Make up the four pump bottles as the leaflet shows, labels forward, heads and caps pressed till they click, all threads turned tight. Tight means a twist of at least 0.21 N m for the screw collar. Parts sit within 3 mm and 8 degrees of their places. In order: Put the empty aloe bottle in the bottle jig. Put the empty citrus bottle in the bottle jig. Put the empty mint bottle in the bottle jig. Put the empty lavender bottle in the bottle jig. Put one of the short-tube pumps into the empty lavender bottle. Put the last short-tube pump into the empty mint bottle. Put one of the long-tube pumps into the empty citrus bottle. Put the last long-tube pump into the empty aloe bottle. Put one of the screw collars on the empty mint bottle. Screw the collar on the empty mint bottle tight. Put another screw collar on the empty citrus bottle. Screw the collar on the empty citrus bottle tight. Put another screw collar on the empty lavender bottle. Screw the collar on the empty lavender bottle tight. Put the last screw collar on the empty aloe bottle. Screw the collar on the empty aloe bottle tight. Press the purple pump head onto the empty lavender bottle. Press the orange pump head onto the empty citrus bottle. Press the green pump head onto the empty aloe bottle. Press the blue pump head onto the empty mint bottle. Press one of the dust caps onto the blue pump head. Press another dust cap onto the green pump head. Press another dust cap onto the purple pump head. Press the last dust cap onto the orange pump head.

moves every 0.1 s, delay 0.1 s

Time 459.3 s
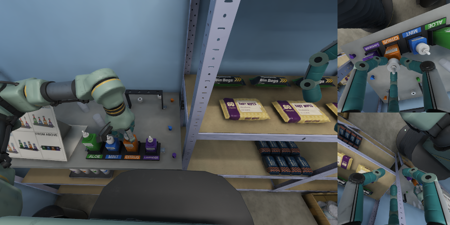C549 R557533280500600500400500494045t500469647i526515646m474515646e621496264 L458615318500600500404500471032t500524646i521488646m479488646e390561306

L500499499500475500500t500497501i497502501m503502501
Lt500499500i498501500m502501500
Lt500491496i489506495m511507495
Lt500484491i480511487m520513487
Li480510488
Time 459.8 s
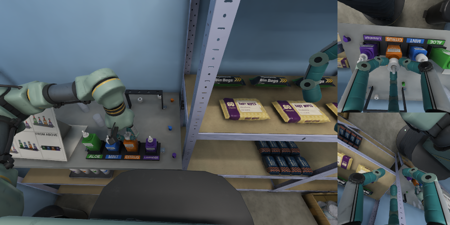C549 R557533280500600500400500494045t500469647i526515646m474515646e621496264 L458615318500600500417500444025t500520646i518490646m482489646e390565306

Lt500485492i480510488m520513487
hold
Lt500485493
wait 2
L499499499500523500500
L499500499500546500500e499483501
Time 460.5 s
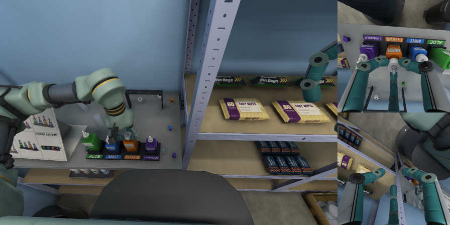C549 R557533280500600500400500494045t500469647i526515646m474515646e621496264 L458615318500600500417500444024t500520645i517490645m483490645e390565306

L499500499500565500500
L500500499500573500500
L500500499500576500500i482512489m522510487
L500500499500577500500
L499500499500578500500
